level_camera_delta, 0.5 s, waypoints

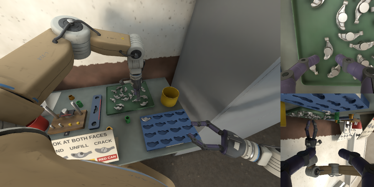R 214 399 169, -85 18 49, -50 0 -87, 39, tips 0 -28 146, 0 27 146. L -23 469 415, 0 100 -1, -28 1 96, 27, tips 0 22 146, 0 -21 147. Base. Head 25 47. Camera 1348, 0 73 68, 100 0 0

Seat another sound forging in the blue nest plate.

R500500499500500500501t500500500i500500500 L499502502501499500501t500501500i500500500 B500500500 E499500
